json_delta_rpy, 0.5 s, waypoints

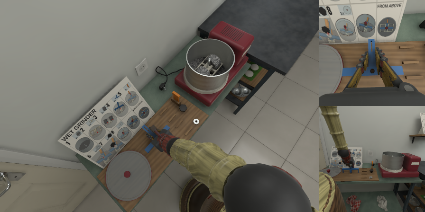R 604 40 69, 63 10 -77, 16 -99 0, 21. Base. Camera 345 84 951, 36 -18 -91, -63 -77 -10

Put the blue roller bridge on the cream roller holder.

{"arm": {"position": {"x": 3.7, "y": -17.7, "z": 106.5}, "rotation": {"roll": 0.0, "pitch": -0.1, "yaw": 0.0}, "grip": 0.00}, "base": {"forward": 0.1, "left": 0.2, "turn_left": 0.0}}
